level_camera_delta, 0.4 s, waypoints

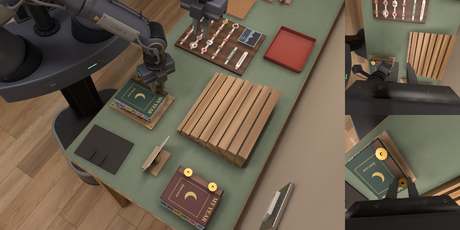R -58 775 544, 0 100 -1, 87 0 49, 22. L 74 564 586, 1 100 0, 85 0 -53, 18. Base. Camera 1654, -1 87 49, 100 1 0

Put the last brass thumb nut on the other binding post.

R500501500501596500478 L500500500 B500500500
